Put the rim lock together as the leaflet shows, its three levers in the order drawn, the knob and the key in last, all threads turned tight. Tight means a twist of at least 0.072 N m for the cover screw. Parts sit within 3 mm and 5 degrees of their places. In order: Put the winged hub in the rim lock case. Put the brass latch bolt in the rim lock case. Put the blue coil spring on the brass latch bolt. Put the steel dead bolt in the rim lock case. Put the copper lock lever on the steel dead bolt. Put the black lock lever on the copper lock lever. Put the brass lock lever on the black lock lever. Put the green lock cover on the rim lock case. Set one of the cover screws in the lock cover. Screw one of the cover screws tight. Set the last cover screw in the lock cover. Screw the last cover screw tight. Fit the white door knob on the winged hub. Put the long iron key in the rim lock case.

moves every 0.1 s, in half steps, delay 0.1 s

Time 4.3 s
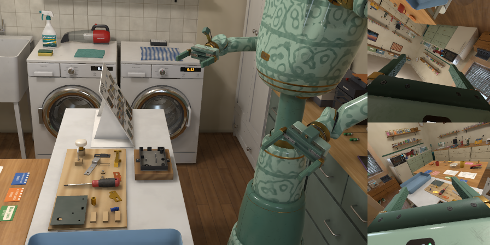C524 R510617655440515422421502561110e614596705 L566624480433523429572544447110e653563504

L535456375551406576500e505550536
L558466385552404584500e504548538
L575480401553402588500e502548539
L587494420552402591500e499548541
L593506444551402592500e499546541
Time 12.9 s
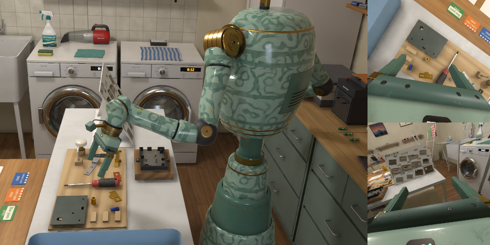C524 R555676756402515510510502599110e663649705 L433684562463591480453500588110e524653576

L498558501501494504460
L498584501502494506460
L498594501502492503460
L500586500500492497466
L498566501498494494500
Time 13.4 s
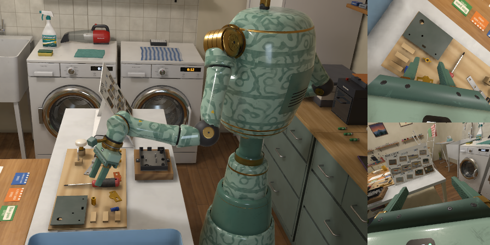C524 R556676756402515510510502599110e663649705 L433702562462590479448498585028e526655579

L500536500
L500512500
hold
hold
L497516500
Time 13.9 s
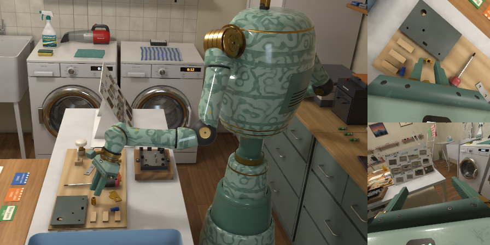C524 R556676756402515510510502599110e663649705 L432709562464591477446500584028e525656580

L494534499500502503500
L496536501
L500526500
L500514500
hold
